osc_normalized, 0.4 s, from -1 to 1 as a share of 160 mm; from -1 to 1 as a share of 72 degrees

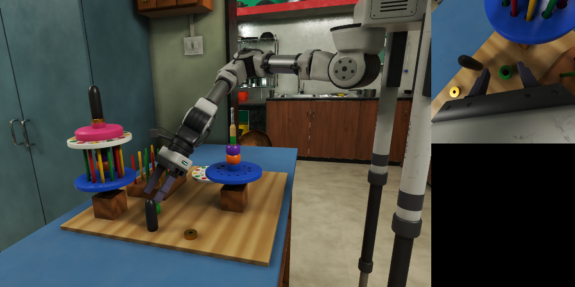R 727 279 870, 39 51 -77, 79 -61 0, 60. Base. Camera 351 862 1172, 31 -92 -25, -95 -31 -4

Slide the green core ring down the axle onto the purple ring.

[0.003, 0.004, -0.025, 0.000, 0.000, 0.000, -0.08, 0.000, 0.000, 0.000]
